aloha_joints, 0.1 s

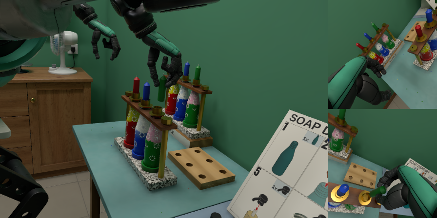R joints 121 62 -108 133 67 -94 101, 421 -213 291, 0 0 -100, 85 -53 0, 13, tips 15 32 124, 24 61 125, 6 60 125, -10 43 56, -22 42 51. L joints 119 66 -107 116 94 -54 12, 477 170 306, 1 0 -100, -77 64 -1, 39, tips 15 -20 125, 24 -74 125, 6 -74 125, -10 -41 66, -22 -39 59. Torso joints 296. Base. Camera -54 -694 435, 68 67 -31, 72 -69 9
[2.082, 1.150, -1.874, 2.032, 1.637, -0.939, 0.202, 0.41, 0.015, -0.020, 0.125, 0.024, -0.074, 0.125, 0.006, -0.074, 0.125, -0.010, -0.041, 0.066, -0.022, -0.039, 0.059, 2.106, 1.076, -1.879, 2.322, 1.167, -1.636, 1.765, 0.14, 0.015, 0.032, 0.124, 0.024, 0.061, 0.125, 0.006, 0.060, 0.125, -0.010, 0.043, 0.056, -0.022, 0.042, 0.051, 0.296, 0.000, 0.000, 0.000]

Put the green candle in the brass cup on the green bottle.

[2.082, 1.151, -1.874, 2.032, 1.638, -0.939, 0.201, 0.41, 0.015, -0.019, 0.125, 0.024, -0.074, 0.126, 0.006, -0.074, 0.125, -0.010, -0.041, 0.066, -0.021, -0.039, 0.059, 2.100, 1.067, -1.883, 2.329, 1.154, -1.640, 1.780, 0.00, 0.016, 0.040, 0.122, 0.023, 0.056, 0.123, 0.006, 0.057, 0.123, -0.010, 0.044, 0.056, -0.021, 0.042, 0.051, 0.296, 0.000, 0.000, 0.000]
